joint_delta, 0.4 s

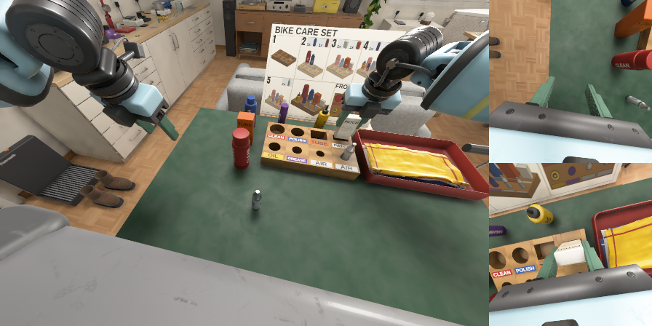R joints 130 32 -99 77 -91 78 -135, 658 -211 97, 26 -1 -97, 0 -100 1, 43. L joints 140 64 -92 127 95 -89 55, 445 269 159, 26 -4 -97, -14 -99 0, 60. Torso joints 381. Base. Head 12 52. Camera 197 16 416, 60 13 -79, 21 -98 0

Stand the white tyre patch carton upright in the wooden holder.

R498500500500499498500497 B500500500
